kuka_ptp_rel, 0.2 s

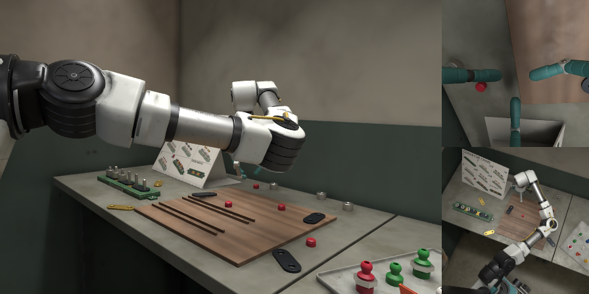R joints -32 73 63 87 -112 106 86, 358 -699 42, 5 -12 -99, 30 95 -10, 41, tips 0 -26 167, 23 14 167, -23 13 167. Torso joints 258. Base. Camera -530 -242 285, 92 -37 -13, -37 -93 2

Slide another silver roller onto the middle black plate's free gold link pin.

PTP_REL {A1 1.50, A2 2.75, A3 -3.18, A4 -8.88, A5 -0.21, A6 -4.52, A7 3.11}
GRIP(40.4)
